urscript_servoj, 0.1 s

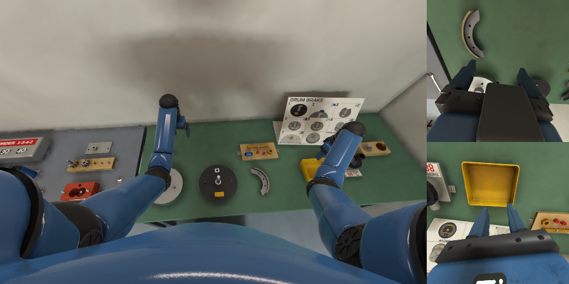R joints 36 32 67 0 -99 -58, 519 -537 1001, 0 0 -100, -37 93 0, 40. L joints 1 26 84 0 -110 -1, 584 222 1041, 0 0 -100, 0 -100 0, 94. Torso joints 836. Base. Camera 99 4 1747, 53 3 -85, 6 -100 0
servoj([0.6299, 0.5603, 1.1649, -0.0034, -1.7222, -1.0047]) # right
rq_move(146) # right
servoj([0.0120, 0.4583, 1.4604, -0.0006, -1.9194, -0.0122]) # left
rq_move(0) # left
set_torso([0.836])
set_base([0.000, 0.000, 0.0000])

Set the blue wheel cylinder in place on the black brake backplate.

servoj([0.5406, 0.4822, 1.2775, -0.0024, -1.7567, -1.1248]) # right
servoj([0.0111, 0.4589, 1.4596, -0.0007, -1.9190, -0.0113]) # left
set_base([0.000, 0.000, -0.0001])
